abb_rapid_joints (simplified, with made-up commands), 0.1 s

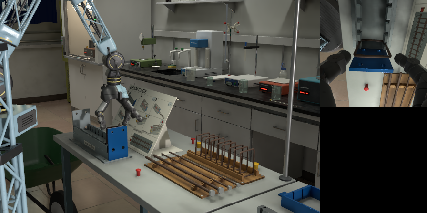R joints 38 25 -10 128 16 28 -14, 418 -355 157, 5 3 -100, 69 -73 1, 82, tips 0 -55 176, 30 114 165, 0 50 178, -30 116 165. Torso joints 608. Base. Camera -1214 -828 621, 96 16 -23, 16 -99 0
MoveAbsJ [37.9,25.5,-9.8,127.6,15.8,27.5,-14.4], v10, fine, tool0;
g_MoveTo 82.3;
Set_thumb [0.0,-55.1,175.8];
Set_index [30.3,114.0,164.8];
Set_middle [0.0,50.5,177.9];
Set_ring [-30.3,115.6,164.8];
Set_torso [608.0];
Set_base [0.0,0.0,0.0];

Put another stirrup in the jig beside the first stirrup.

MoveAbsJ [37.2,22.4,-12.5,123.5,13.0,35.1,-12.8], v300, fine, tool0;
g_MoveTo 90.7;
Set_thumb [0.0,-58.3,175.8];
Set_index [30.3,122.0,159.1];
Set_middle [0.0,55.2,177.9];
Set_ring [-30.3,121.8,159.7];
